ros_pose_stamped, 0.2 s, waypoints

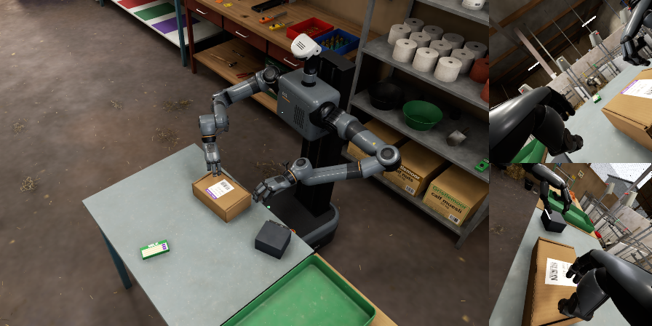R 573 6 141, 1 1 -100, 39 92 1, 41, tips 17 18 123, 26 76 124, 6 76 124, -13 41 66. L 510 277 158, 57 -4 -82, -82 5 -57, 39, tips 17 -19 124, 26 -75 125, 6 -75 125, -13 -40 66. Base. Camera 1178 1164 1450, -39 -60 -70, -83 55 0
right_pose: {position: {x: 0.5732, y: 0.0056, z: 0.1412}, orientation: {x: 0.200, y: 0.980, z: 0.005, w: 0.003}}
right_gripper: {position: 0.0407}
right_thumb: {thumb_x: 0.0169, thumb_y: 0.0184, thumb_z: 0.1232}
right_index: {index_x: 0.0261, index_y: 0.0755, index_z: 0.1245}
right_middle: {middle_x: 0.0056, middle_y: 0.0755, middle_z: 0.1242}
right_ring: {ring_x: -0.0132, ring_y: 0.0407, ring_z: 0.0662}
left_pose: {position: {x: 0.5098, y: 0.2767, z: 0.1575}, orientation: {x: -0.652, y: 0.696, z: -0.219, w: 0.205}}
left_gripper: {position: 0.0391}
left_thumb: {thumb_x: 0.0170, thumb_y: -0.0191, thumb_z: 0.1240}
left_index: {index_x: 0.0261, index_y: -0.0746, index_z: 0.1246}
left_middle: {middle_x: 0.0056, middle_y: -0.0748, middle_z: 0.1248}
left_ring: {ring_x: -0.0131, ring_y: -0.0404, ring_z: 0.0664}
base: {forward: 0.0000, left: 0.0000, turn_left: 0.000}

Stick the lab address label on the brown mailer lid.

right_pose: {position: {x: 0.5875, y: -0.0414, z: 0.1640}, orientation: {x: 0.238, y: 0.971, z: 0.003, w: 0.000}}
right_gripper: {position: 0.0406}
right_thumb: {thumb_x: 0.0170, thumb_y: 0.0185, thumb_z: 0.1233}
right_index: {index_x: 0.0265, index_y: 0.0749, index_z: 0.1245}
right_ring: {ring_x: -0.0133, ring_y: 0.0407, ring_z: 0.0663}
left_pose: {position: {x: 0.5098, y: 0.2771, z: 0.1573}, orientation: {x: -0.652, y: 0.696, z: -0.219, w: 0.205}}
left_gripper: {position: 0.0393}
left_thumb: {thumb_x: 0.0171, thumb_y: -0.0188, thumb_z: 0.1240}
left_index: {index_x: 0.0263, index_y: -0.0746, index_z: 0.1246}
left_middle: {middle_x: 0.0056, middle_y: -0.0749, middle_z: 0.1248}
left_ring: {ring_x: -0.0132, ring_y: -0.0404, ring_z: 0.0665}
